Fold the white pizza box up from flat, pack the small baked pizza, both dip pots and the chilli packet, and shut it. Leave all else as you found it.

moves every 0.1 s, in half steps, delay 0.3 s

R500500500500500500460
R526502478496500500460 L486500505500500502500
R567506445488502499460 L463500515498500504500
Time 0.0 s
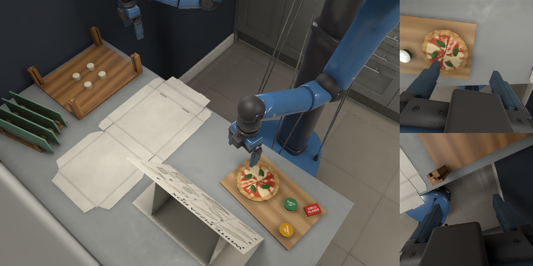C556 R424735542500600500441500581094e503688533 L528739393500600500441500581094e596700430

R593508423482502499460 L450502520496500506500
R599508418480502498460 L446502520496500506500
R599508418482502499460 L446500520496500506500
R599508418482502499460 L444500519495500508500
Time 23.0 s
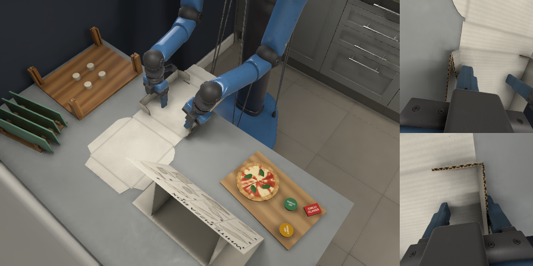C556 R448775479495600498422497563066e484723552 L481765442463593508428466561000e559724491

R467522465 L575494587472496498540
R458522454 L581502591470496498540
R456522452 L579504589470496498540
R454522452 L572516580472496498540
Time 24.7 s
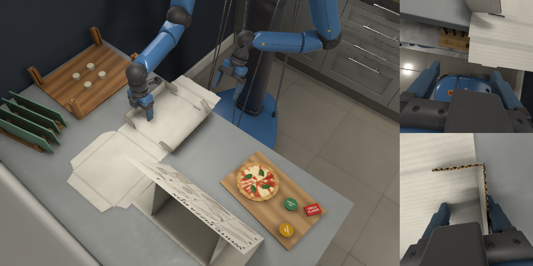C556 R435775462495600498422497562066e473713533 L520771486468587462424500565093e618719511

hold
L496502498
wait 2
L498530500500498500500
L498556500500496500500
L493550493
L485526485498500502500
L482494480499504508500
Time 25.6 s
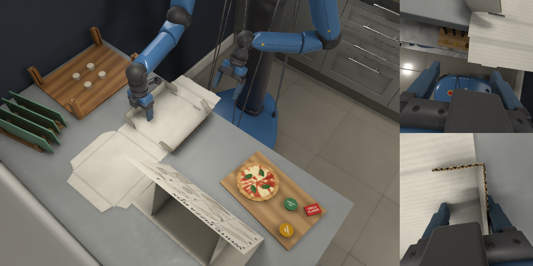C556 R435775462495600498422498562067e473713534 L519771486468587462424500565093e618719510

L482468478501508514500
L480458476504510518500
L476458474508514519500
L472464470512518519500
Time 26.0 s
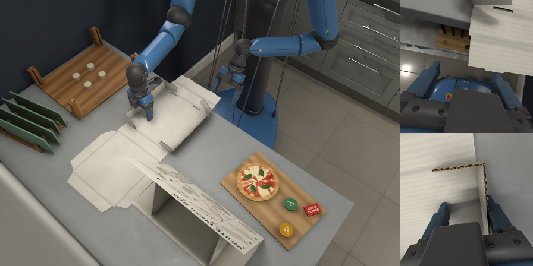C556 R435775462495600498422498563067e473713534 L517779484465585461424498565093e617720512

L471468465514520519500
L473474466519520518500
L475482468523520514500
L475486468523520510500
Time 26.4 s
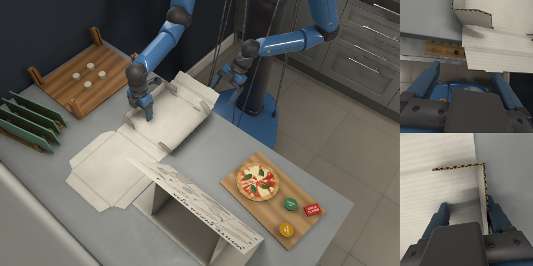C556 R434775461495600497423497563066e473713534 L514770480450582472433484572094e617718524

L475486468523522508500
L473488468524524504500
L471488467524524498500
L469490467523524494500
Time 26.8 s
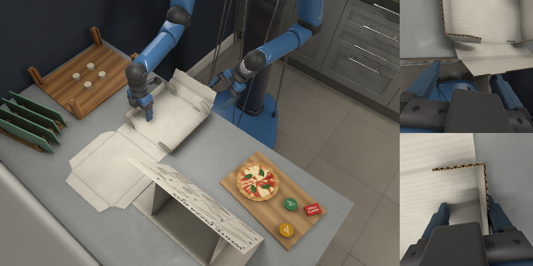C556 R434775461495600497423498563067e473713534 L509766474439579493448466578094e602722532

L465492467519524492500
L458494472515516491500
L454496478509510491500
L451500480503506490500
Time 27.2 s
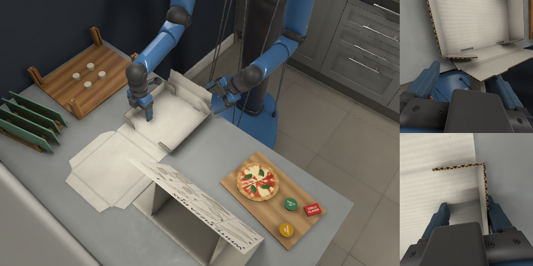C556 R434775461495600497423498563067e473713534 L503763468440578519462452579094e586727520

L450506476499504490500
L454514474493500489500
L458518472487494487500
L464522477483490483500
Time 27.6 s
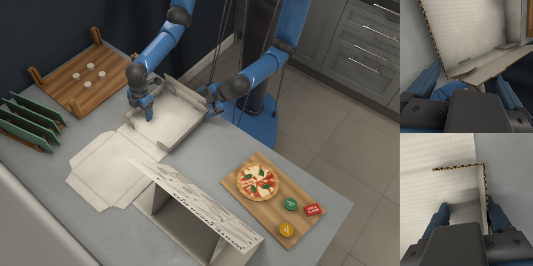C556 R434775461494600497423497563066e473713534 L495762463448580529466449579094e575728506

L467522483480486480500
L477520492480482478500
L482522499482480478500
L486528503482476478500
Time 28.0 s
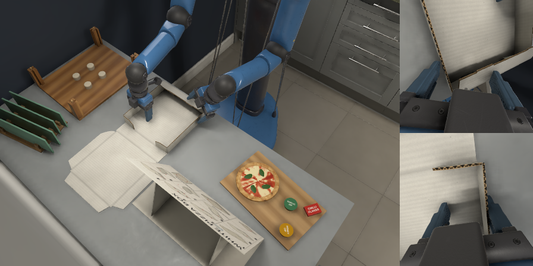C556 R434775461494600497423497564066e473713534 L487765458456587522459459582094e569727500

L489534509484472477500
L495538514486468477500
L501538518486470477500
L503520512489482485500
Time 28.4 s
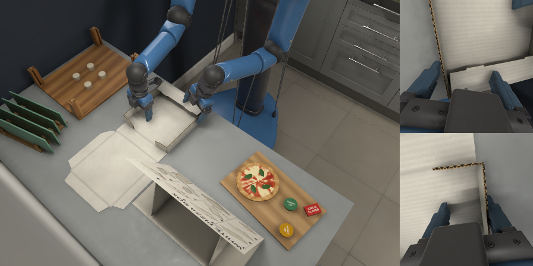C556 R434775461493600497423497564066e473712534 L486765458468595506444476579092e566727500

hold
hold
hold
hold
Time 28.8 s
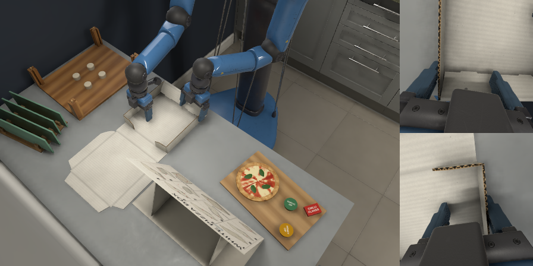C556 R434775461495600498423498563066e473713534 L485769460480598493428490568094e565727502

L520506498505478482500
L539504495510452471500
L538504501514442475500
L529504510513438485491
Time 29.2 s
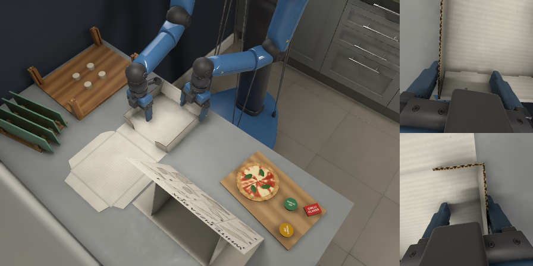C556 R434775461494600498423497563066e473713534 L485770460481598493427491568094e565727502

L523506518511434491500
L516506521506434495472
L508506523504434496500
L504508522502434496464
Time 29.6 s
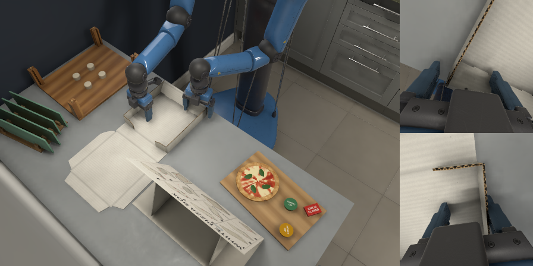C556 R434775461494600498423497563066e473713534 L492770460497600498405498532094e562726500

L498508520502434496500
L494508520502432496500
L489506517504432498500
L485508515504436500500
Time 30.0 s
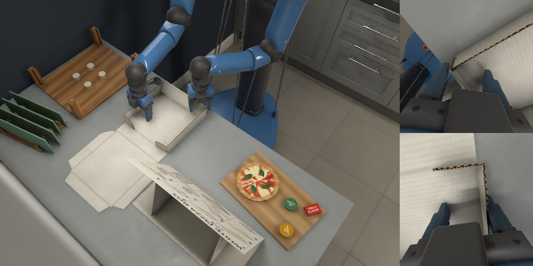C556 R434775461495600498423497563066e473713534 L493770464499600499402499481056e563727501

L485508511504450500500
L488508505504466498486
L486508495507482493500
L485508487511494487473
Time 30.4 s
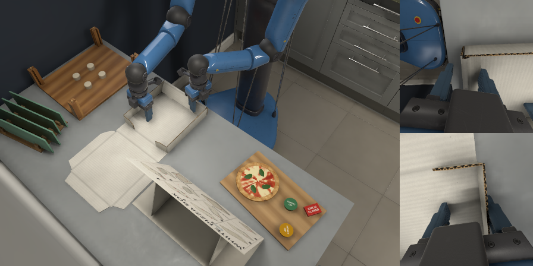C556 R434775461494600498423497563066e473713534 L491770468499600500424499435048e562727502

L493506489511500487500
L500506500511500489462
L498506502509500493500
L500506502
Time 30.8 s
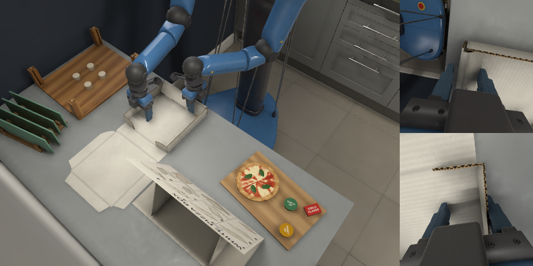C556 R434775461494600497423497563066e473713534 L488771467503600504436505424038e557725499

L502506504504500498500
L501506506502500500500
L501504506500500502500
L502504504500500502500
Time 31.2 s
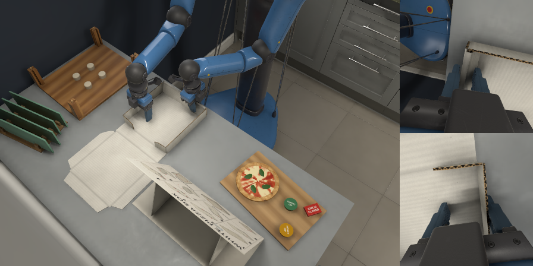C556 R434775461494600497423497564066e473713534 L489771467507599508436511424025e555725498

L500504504500500502500
L500502504500500502500
L500502504500500502500
L500502502500500502500
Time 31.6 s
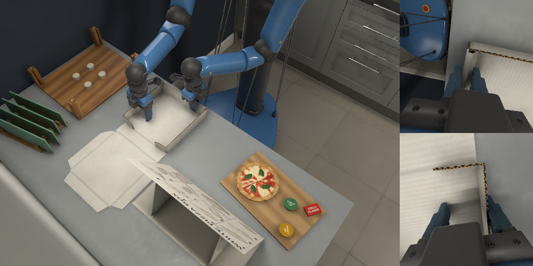C556 R434775461494600497423497564066e473713534 L489771468504600505436507424020e557725499

L500500502500500502500
L498500502498500502500
hold
L498500500
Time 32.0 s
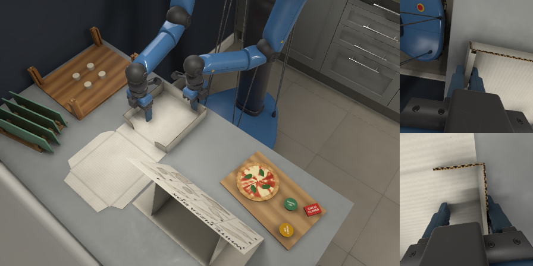C556 R434775461494600497423497564066e473713534 L489771468501600501435502424013e560726501

hold
hold
L500504502511500491500
L500510502522500482500
L500514504526500478500
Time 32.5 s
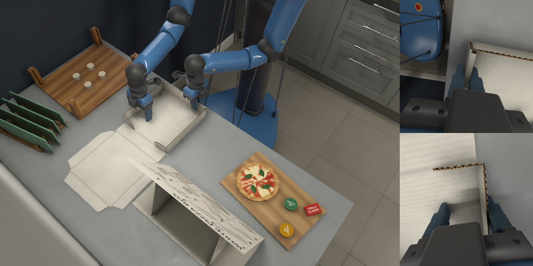C556 R434775461494600497423497564066e473713534 L489771468500600500435500424013e560726501

L502516504526498478500
L500516502519500486500
L500516502509500493510
hold
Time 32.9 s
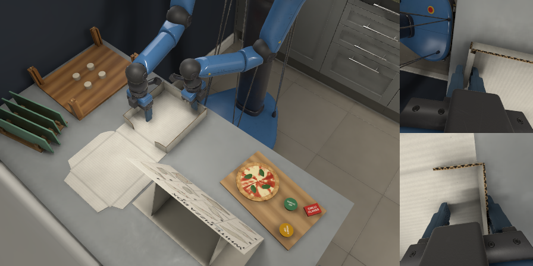C556 R434775461494600497423497564066e473712534 L490771469509599511436514425016e554724497

hold
hold
L498502498500500502500
L497480494483500515500
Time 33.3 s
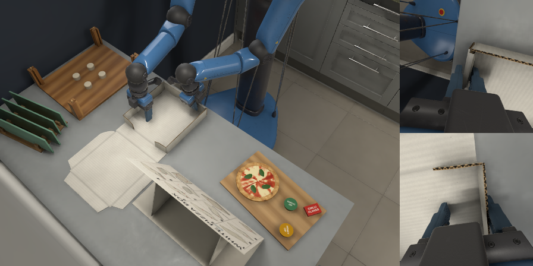C556 R434775461494600497423497564066e473713534 L490772469515597517437522426022e551723495

L495458492468500527500
L498448498474500522500
L504450504487500511500
L509474511
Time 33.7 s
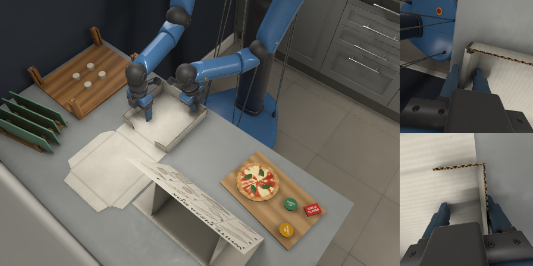C556 R434775461494600497423497563066e473713534 L489771468511599512436516425028e553724497

L511504515502500498500
L509520511
L505528506
L506528504
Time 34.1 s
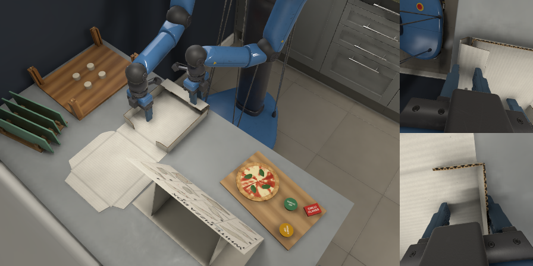C556 R434775461494600497423497563066e473713534 L490762469499600499435498424028e560726501

hold
hold
hold
L507526507
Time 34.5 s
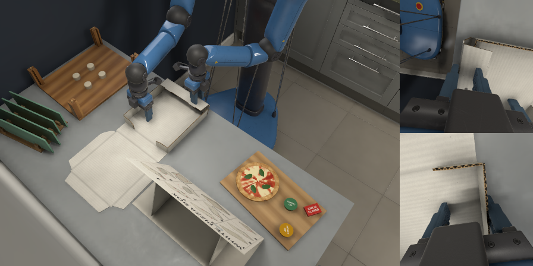C556 R434775461494600497423497563066e473712534 L491762470498600498436497423029e561726502

L507528507
L505530506
L505532506
L506528504
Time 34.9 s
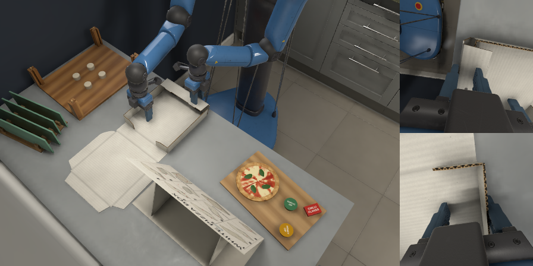C556 R434775461494600497423497563066e473713534 L491763470498600498436497423030e562727502

hold
hold
L506516502504500496511
L506512502
L506508502500500500500
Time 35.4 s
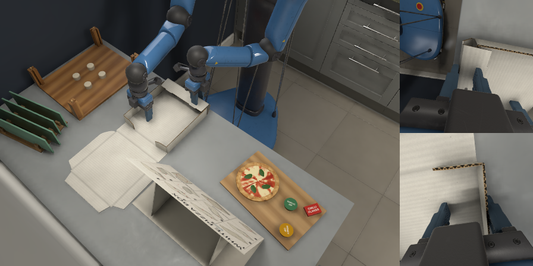C556 R434775461494600497423497563066e473713534 L491764470499600498436498424029e562727502

L506506502494500505500
L504510500485500511500
L498510496479500516500
L497510494476500518500
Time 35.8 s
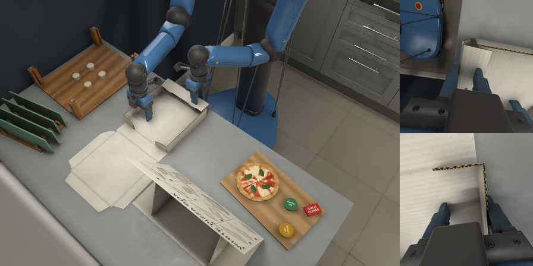C556 R434775461495600498423497563066e473713534 L491764471497600497436496424036e563727503

L495510492480500518500
L489508485489500511500
L486506479
L484508479502500496500
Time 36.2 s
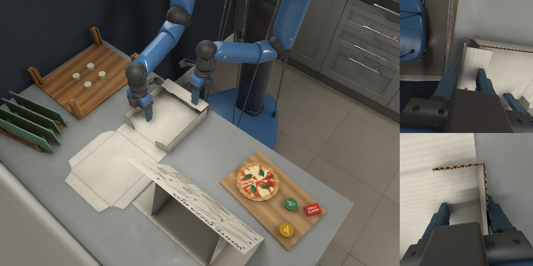C556 R434775461494600497423497563066e473713534 L491765471484597481437475426040e572728507

L484510481507500493500
L487512487513500489500
L493516493519500484497
L496522496524500480500
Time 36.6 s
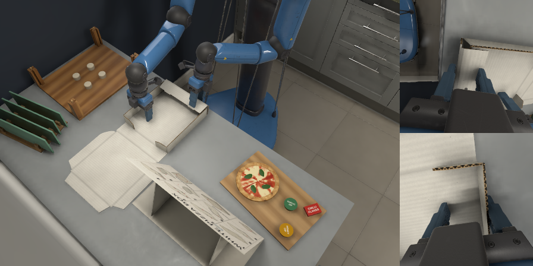C556 R434775461494600497423497563066e473713534 L489766467483596479438473426040e572728507

L500528498526500478500
L502536500522500482493
L502544502515500487489
L506548504511500491500
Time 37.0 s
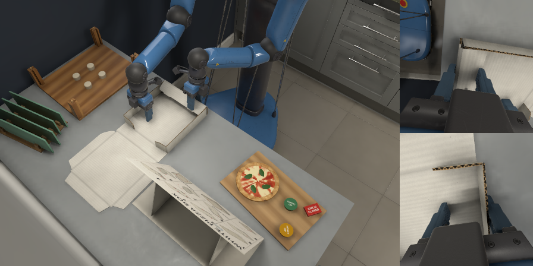C556 R434775461494600497423497563066e473713534 L488766466494600493436490424040e563727503

L507554507509500493485
L507554509
L511552511509500493464
R494506496500500500500 L495504494500500498500
L495504494502500498500
